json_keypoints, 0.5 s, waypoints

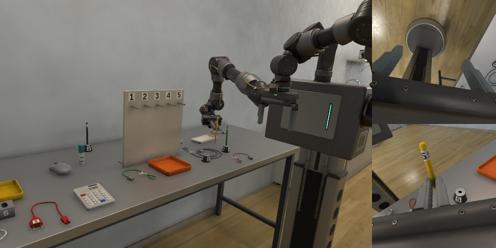R 107 -483 162, 51 83 -24, 85 -52 0, 8. L 314 -40 304, 0 0 -100, 0 -100 0, 110. Base. Camera 1206 424 503, -67 -70 -23, -73 68 7
{"right": {"points": [46.0, -582.1, 191.6, 95.2, -475.8, 162.4, 118.9, -490.3, 162.5]}, "left": {"points": [314.1, -40.1, 424.3, 314.1, -105.1, 304.3, 314.1, 24.9, 304.3]}, "base": [0.0, 0.0, 0.000]}

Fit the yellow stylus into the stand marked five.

{"right": {"points": [65.3, -577.8, 190.2, 118.0, -473.4, 161.3, 135.0, -483.9, 161.3]}, "left": {"points": [314.1, -39.7, 424.3, 314.1, -104.7, 304.3, 314.0, 25.3, 304.3]}, "base": [0.1, 0.0, 0.000]}
